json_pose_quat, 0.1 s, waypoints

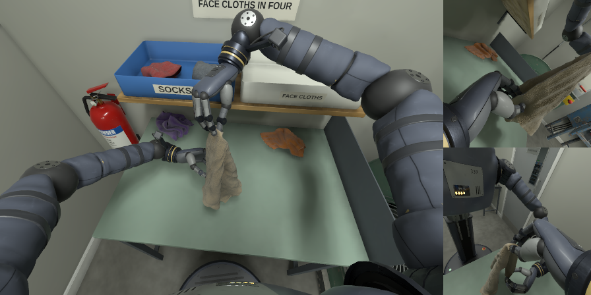R 417 -22 1192, -42 0 -91, -44 87 21, 0, tips 18 40 124, 22 55 126, 5 51 125, -12 47 122, -28 49 109. L 441 0 960, -85 -52 -10, -52 85 0, 16, tips 15 -29 124, 21 -60 125, 4 -59 126, -13 -60 122, -28 -62 109. Base. Head -6 52. Camera 126 -7 1488, 62 -6 -78, -10 -100 0
{"right": {"position": [0.417, -0.022, 1.192], "rotation": [0.209, 0.244, -0.945, -0.056], "gripper": 0.000, "thumb": [0.018, 0.040, 0.124], "index": [0.022, 0.055, 0.126], "middle": [0.005, 0.051, 0.125], "ring": [-0.012, 0.047, 0.122], "little": [-0.028, 0.049, 0.109]}, "left": {"position": [0.441, 0.000, 0.960], "rotation": [0.646, 0.201, -0.714, 0.181], "gripper": 0.016, "thumb": [0.015, -0.029, 0.124], "index": [0.021, -0.060, 0.125], "middle": [0.004, -0.059, 0.126], "ring": [-0.013, -0.060, 0.122], "little": [-0.028, -0.062, 0.109]}, "base": [0.000, 0.000, 0.000], "head": [-0.098, 0.900]}

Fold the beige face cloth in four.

{"right": {"position": [0.417, -0.022, 1.193], "thumb": [0.020, 0.074, 0.105], "index": [0.019, 0.033, 0.116], "middle": [0.004, 0.042, 0.119], "ring": [-0.012, 0.048, 0.122], "little": [-0.028, 0.051, 0.109]}, "left": {"position": [0.439, 0.002, 0.960], "rotation": [0.645, 0.202, -0.713, 0.185], "gripper": 0.005, "thumb": [0.015, -0.034, 0.124], "index": [0.021, -0.053, 0.126], "middle": [0.004, -0.052, 0.126], "ring": [-0.013, -0.054, 0.122], "little": [-0.028, -0.056, 0.109]}, "head": [-0.101, 0.899]}
